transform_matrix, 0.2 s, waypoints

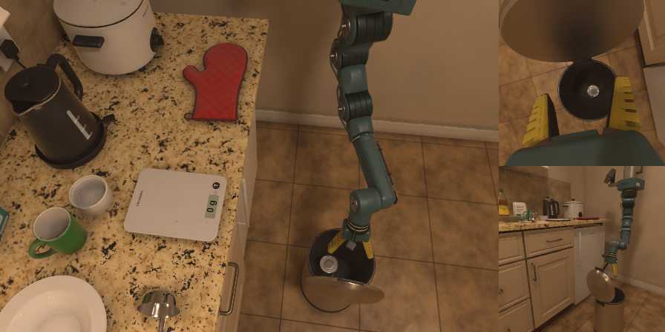R -144 412 531, -7 34 -94, 98 18 -1, 92. Base. Camera -11 879 1760, 20 -47 -86, -94 -33 -3
matrix: -0.164 0.984 -0.069 -0.144 0.925 0.178 0.337 0.412 0.344 -0.009 -0.939 0.531; gripper: 0.092
base: 0.000 0.000 0.000

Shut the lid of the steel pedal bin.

matrix: -0.125 0.991 -0.038 -0.150 0.941 0.130 0.313 0.442 0.316 0.003 -0.949 0.581
